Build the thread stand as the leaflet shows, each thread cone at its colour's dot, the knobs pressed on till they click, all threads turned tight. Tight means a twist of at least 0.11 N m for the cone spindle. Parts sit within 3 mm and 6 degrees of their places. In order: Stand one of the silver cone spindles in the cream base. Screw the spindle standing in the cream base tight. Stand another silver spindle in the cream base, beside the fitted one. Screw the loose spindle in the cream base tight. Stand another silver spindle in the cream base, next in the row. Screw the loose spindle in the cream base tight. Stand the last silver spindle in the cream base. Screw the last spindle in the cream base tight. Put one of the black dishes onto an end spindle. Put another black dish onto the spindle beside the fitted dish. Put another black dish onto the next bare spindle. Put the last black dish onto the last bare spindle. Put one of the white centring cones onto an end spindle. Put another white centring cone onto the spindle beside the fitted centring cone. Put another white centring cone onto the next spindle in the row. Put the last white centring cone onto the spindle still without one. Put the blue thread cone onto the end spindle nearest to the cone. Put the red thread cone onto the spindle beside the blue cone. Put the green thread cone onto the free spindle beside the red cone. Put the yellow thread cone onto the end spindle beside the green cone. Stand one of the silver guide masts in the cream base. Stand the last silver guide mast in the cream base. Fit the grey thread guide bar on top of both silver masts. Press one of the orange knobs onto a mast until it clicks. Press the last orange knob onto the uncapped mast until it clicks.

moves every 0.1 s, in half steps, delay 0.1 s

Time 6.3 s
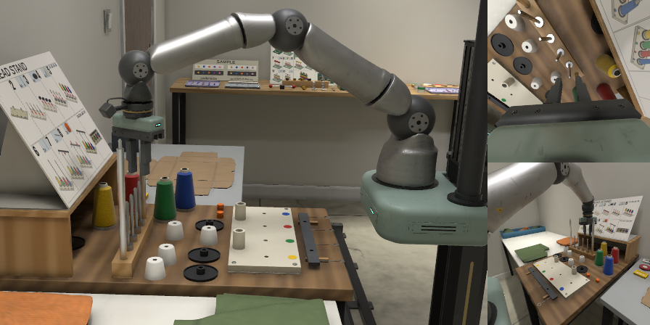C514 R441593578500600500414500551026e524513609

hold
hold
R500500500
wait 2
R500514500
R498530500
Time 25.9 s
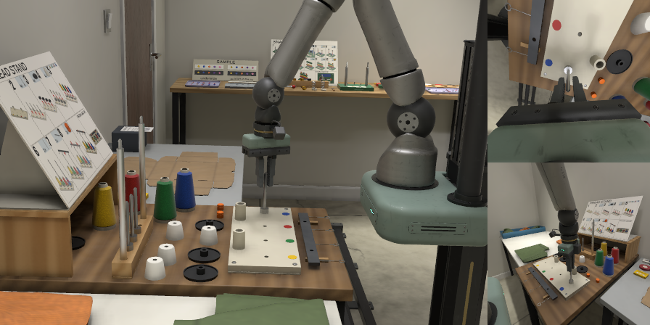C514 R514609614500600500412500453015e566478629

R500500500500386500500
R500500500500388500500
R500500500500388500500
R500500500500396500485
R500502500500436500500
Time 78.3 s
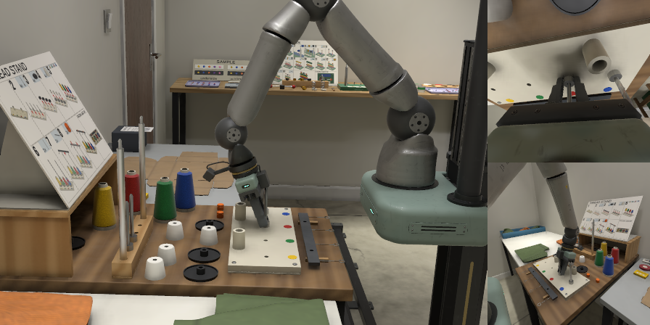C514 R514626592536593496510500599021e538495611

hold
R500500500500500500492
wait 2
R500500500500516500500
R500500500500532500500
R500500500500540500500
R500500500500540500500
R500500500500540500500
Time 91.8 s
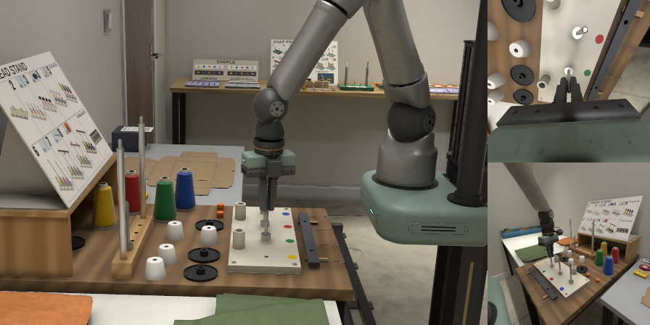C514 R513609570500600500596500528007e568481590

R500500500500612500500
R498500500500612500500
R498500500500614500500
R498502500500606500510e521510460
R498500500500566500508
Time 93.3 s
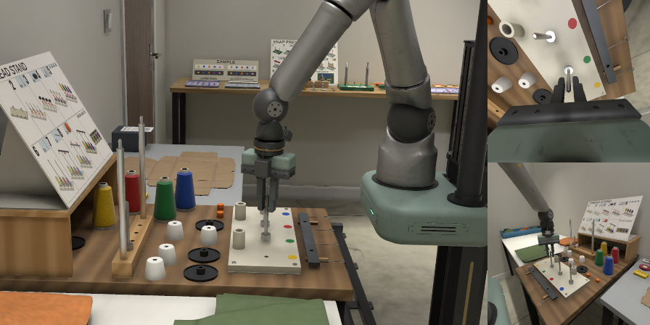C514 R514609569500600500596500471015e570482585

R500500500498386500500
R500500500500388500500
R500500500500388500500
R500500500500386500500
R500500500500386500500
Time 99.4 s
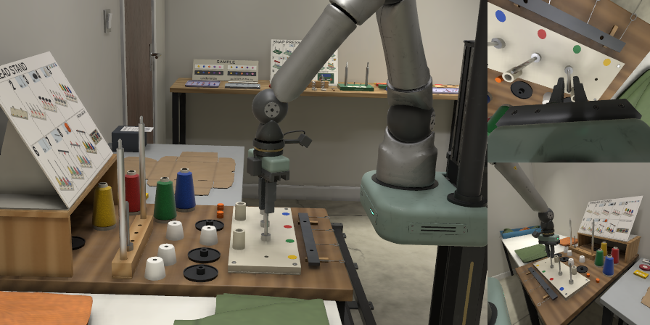C514 R513610569500600500538500408016e573484578

hold
hold
hold
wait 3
R500500500500452500500
R500500500500404500500
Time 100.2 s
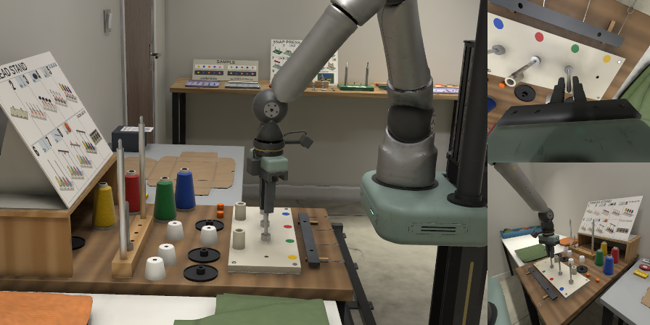C514 R513610570500600500535500406015e574484577

R500500500500388500500
R500500500500386500500
R500500500500386500500
R500500500500388500500
R500500500500388500500
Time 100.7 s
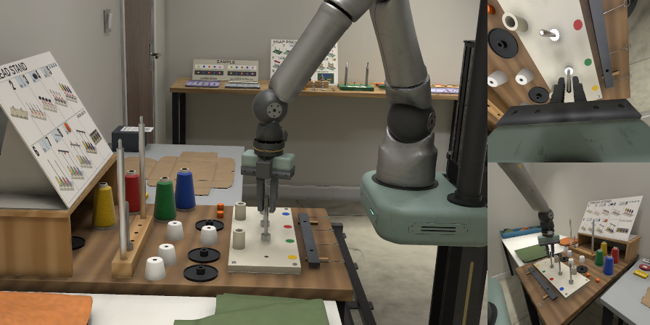C514 R513610570500600500598500482015e570482585

R500500500500386500500
R500500500500386500500
R500500500500388500500
R500500500500388498500
R500500500500388498500
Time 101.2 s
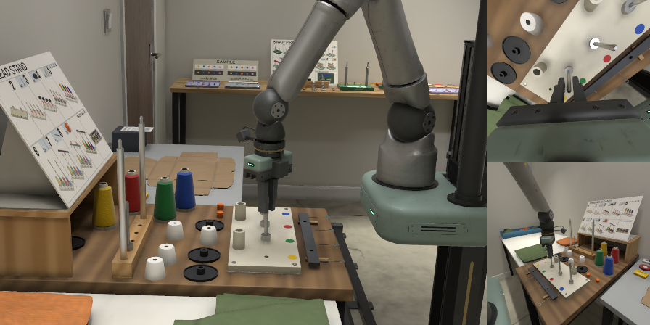C514 R513610569500600500562500579015e566481593

R500500500500386500500
R500500500500386500500
R500500500500388500500
R500500500500388500500
R500500500500386500500
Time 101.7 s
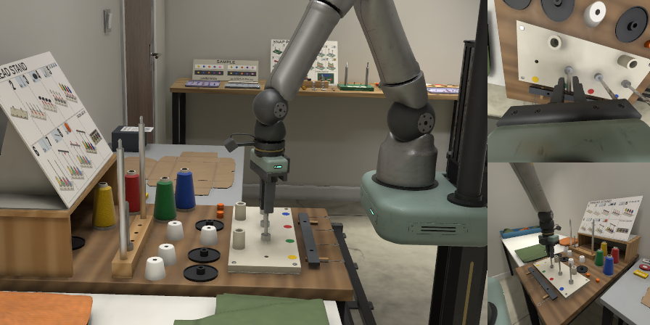C514 R513610569500600500459500591015e562481600

R500500500500386498500
R500500500500388498500
R500500500500388500500
R500500500500386500500
R500500500500388500500
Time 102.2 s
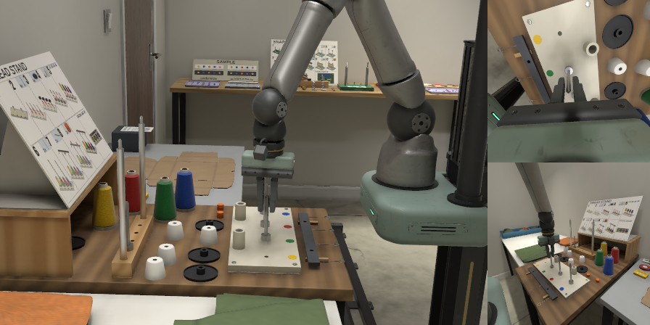C514 R513610569500600500400500505015e558482607

R500500500500388500500
R500500502500386500500
R500500502500388500500
R500502500500388500500
R500500498500388500500
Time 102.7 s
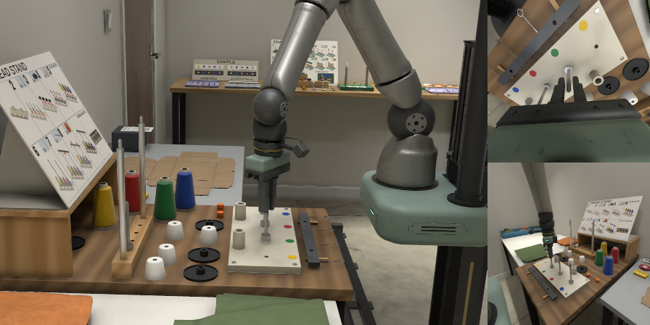C514 R513610570500600500450500413015e553484615

R500500500500386500500
R500500500500386500500
R500500500500396498485
R500500500500436498500
R500500500500478500500
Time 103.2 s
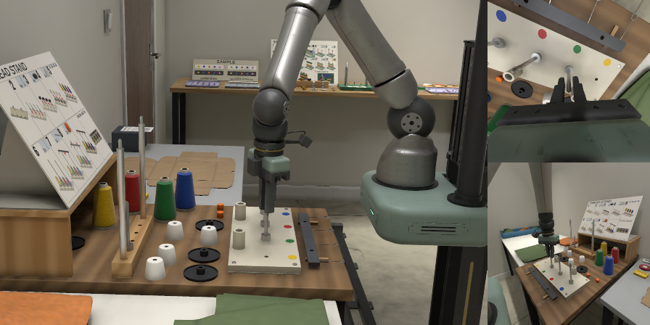C514 R513610569500600500552500414010e547488625

hold
hold
hold
R500502500500550500500
R500502500500598500500
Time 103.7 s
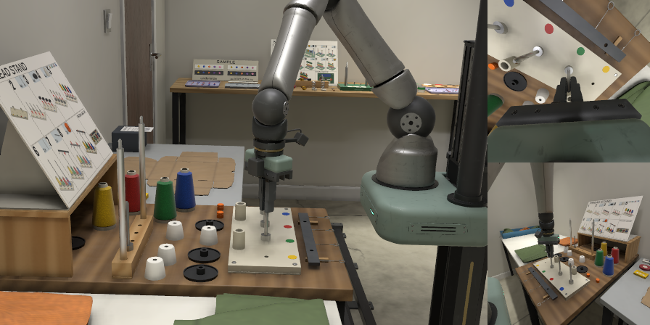C514 R513610569500600500555500417007e546489626

R500502500500612500500
R500502500500614500500
R500502500500614500500
R500502500500612500500
R500502500500614500500
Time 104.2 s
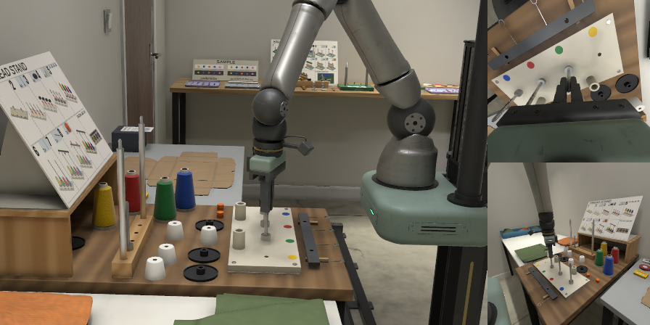C514 R513610570500600500453500412007e552484617

R500502500500614500500
R500502500502612500500
R500502500500612500500
R500502500500614500500
R500502498502614500500
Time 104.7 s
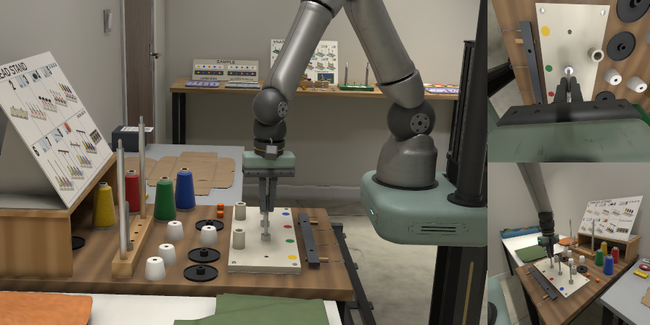C514 R514610570500600500400500490007e557482609

R500502498500614500500
R498502500500614500500
R498502500500612500500
R498502500500612500500
R498502500500612500500
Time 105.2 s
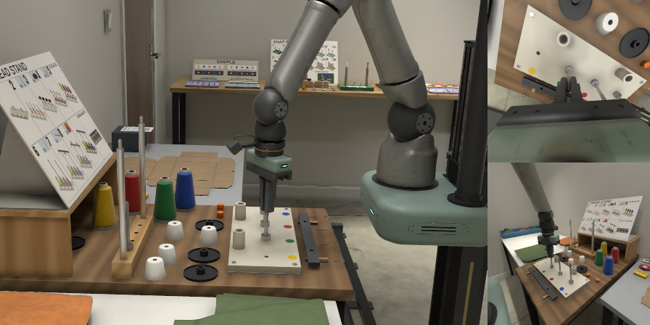C514 R514610570500600500446500584007e561481601

R498502500500614500500
R498502500500614500500
R498502500500614500500
R498502500500614500500
R498502500500612500500
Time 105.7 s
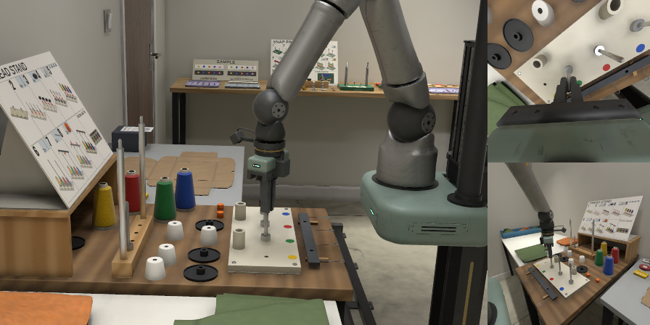C514 R514610569500600500559500580007e565481594

R498502500500612500500
R498502502500614500500
R498502502500614500500
R500502502500614500500
R500502502500612500500e517508462
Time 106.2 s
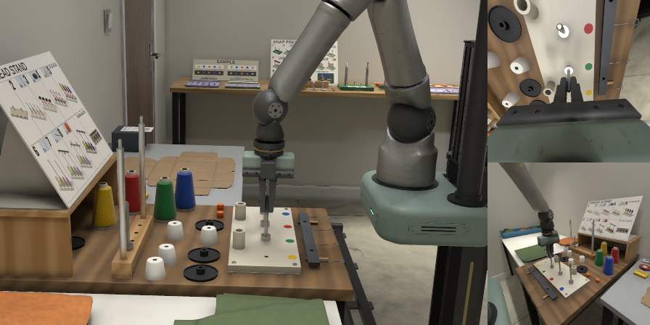C514 R513610569500600500599500484007e569482587

R500502502500612500500
R500502502500614500500
R500502500500606500510
R500502500500564500508
hold
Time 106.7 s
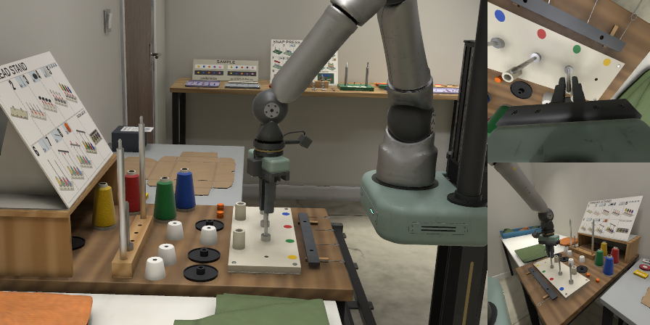C514 R513610569500600500538500408017e574484577

R500500502500502500500
hold
hold
hold
R502500498500450500500
R502500500500402500500
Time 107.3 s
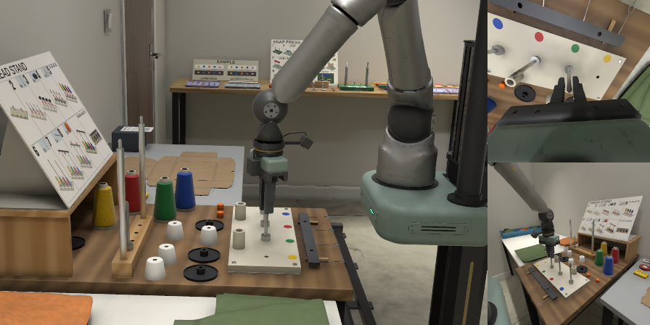C514 R513610570500600500540500408015e574484576

R498500502500388500500
R500500500500388500500
R500500498500388500500
R500500500500388500500
R500500500500386500500
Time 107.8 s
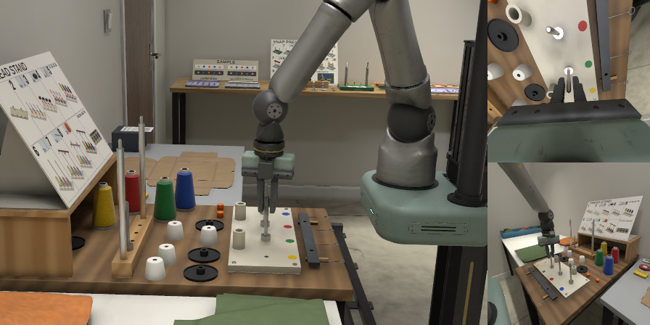C514 R514610570500600500598500481015e570482585

R500500500500386500500
R500500500500388500500
R500500500500388500500
R500500500500386500500
R500500500500386500500
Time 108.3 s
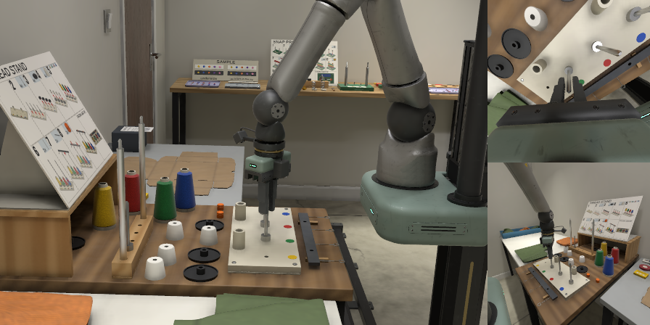C514 R513610570500600500562500579015e566481592

R500500500500388500500
R500500500500388498500
R500500500500388498500
R500500500500388500500
R500500500500386500500
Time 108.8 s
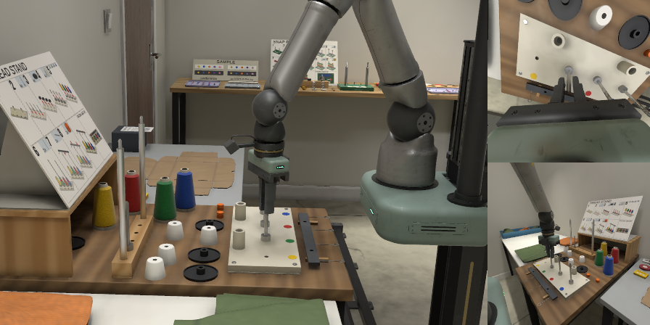C514 R513610569500600500449500586015e562481599

R500500500500386500500
R500500500500388500500
R500500500500388500500
R500500500500386500500
R500500502500386500500
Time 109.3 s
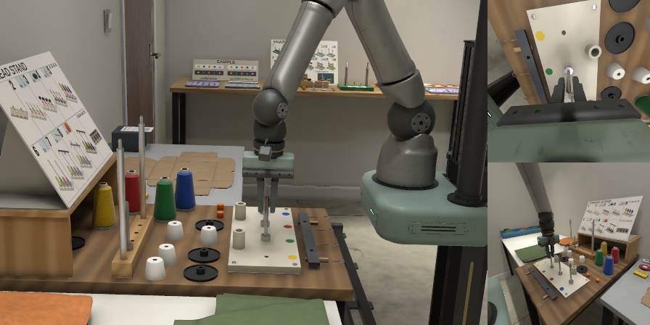C514 R513610569500600500400500505015e558482607

R500502502500388500500
R500502500500388500500
R500500500500386500500
R500500500500386500500
R500500500500388500500
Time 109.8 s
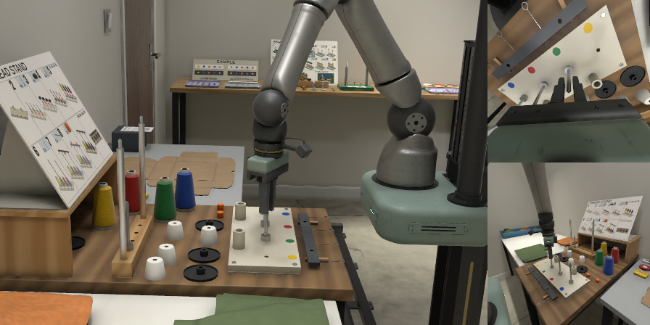C514 R513610570500600500460500408015e553484615

R500500500500388500500
R500500500500388500500
R500500500500394500485
R500500500500436500500
R500500500500480500500
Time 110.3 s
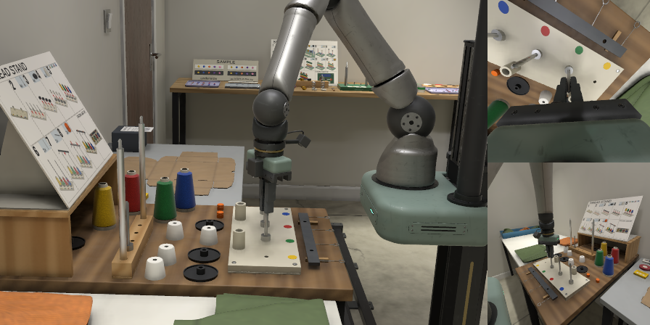C514 R513610569500600500557500418007e547488625

hold
hold
hold
R500500500500548500500
R500500500500596500500
R500500500500612500500
